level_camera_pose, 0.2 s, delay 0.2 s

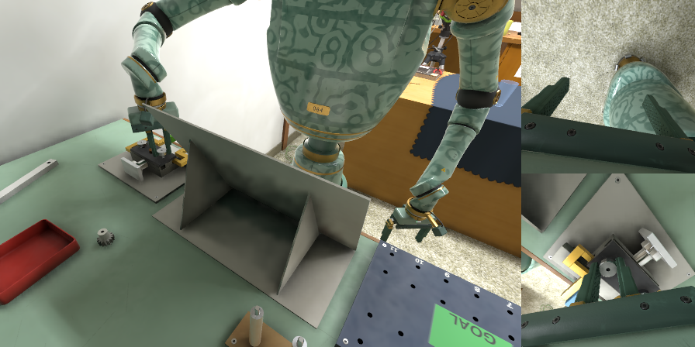R -244 404 607, 0 100 0, -91 0 -41, 24. L 492 691 571, 0 100 0, -100 0 -6, 110. Base. Camera 1277, 3 61 79, 100 -4 0
R439601402500600500409500459024 L623673393500600500400500494110 B500500500

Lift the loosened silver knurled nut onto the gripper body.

R438596402500600500403500478000
